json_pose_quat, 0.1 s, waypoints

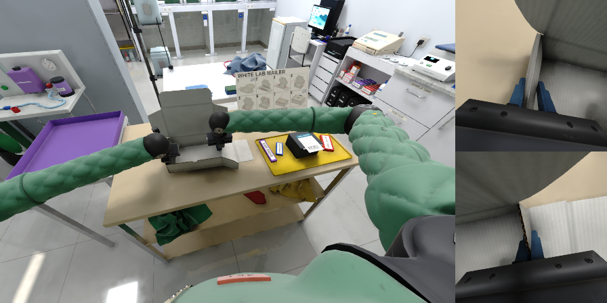R 713 -121 837, 26 -1 -96, -3 -100 0, 3. L 701 113 859, 54 -4 -84, -6 -100 1, 24. Base. Head -14 47. Camera 134 -20 1445, 66 -16 -73, -24 -97 0
{"right": {"position": [0.713, -0.121, 0.837], "rotation": [0.004, 0.991, -0.014, 0.133], "gripper": 0.003}, "left": {"position": [0.701, 0.113, 0.859], "rotation": [0.012, 0.959, -0.028, 0.282], "gripper": 0.024}, "base": [0.000, 0.000, 0.000], "head": [-0.243, 0.821]}

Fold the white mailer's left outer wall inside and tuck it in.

{"right": {"position": [0.712, -0.120, 0.820], "rotation": [0.002, 0.992, -0.013, 0.126]}, "left": {"position": [0.702, 0.118, 0.851], "rotation": [0.007, 0.962, -0.029, 0.273], "gripper": 0.012}, "head": [-0.235, 0.817]}
